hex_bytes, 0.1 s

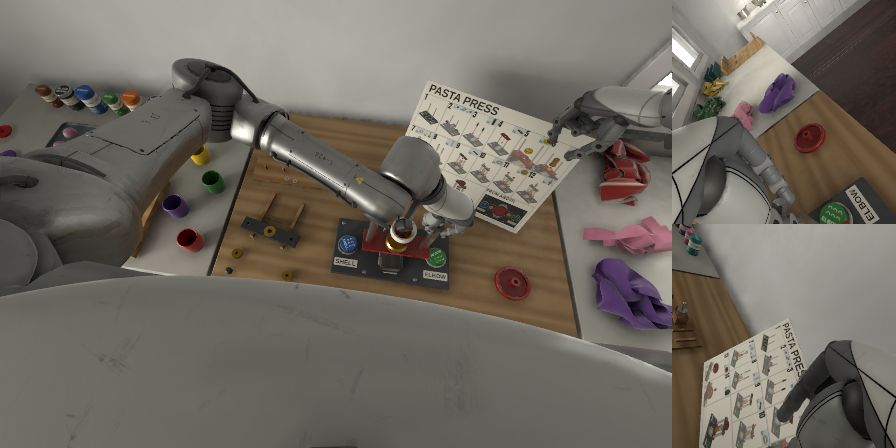R 434 427 354, 0 100 1, -45 -1 89, 14, tips 15 30 134, 17 72 136, 7 47 80, -11 44 72. L 228 572 238, 3 100 2, -99 3 15, 4, tips 16 -36 134, 18 -62 134, 7 -49 67, -11 -47 60. Base. Head 9 66. Camera 1582, 0 91 41, 100 0 0

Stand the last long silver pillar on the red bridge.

800800800800800800DD8800800800800800800800800800800800800800800800800800800FFF7F385B8267F67A681A800800800800800800800800800800800
